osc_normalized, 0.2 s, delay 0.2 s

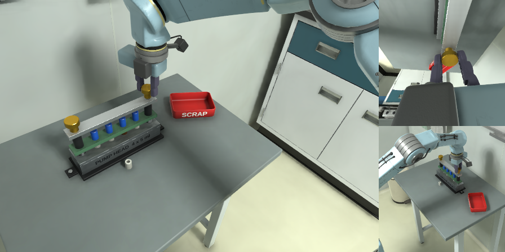R 712 47 152, 0 0 -100, 94 34 0, 28. Camera 297 335 527, 50 -52 -69, -65 -75 8

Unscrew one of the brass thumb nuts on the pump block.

[0.010, -0.010, 0.007, 0.009, 0.008, 0.241, 0.50]
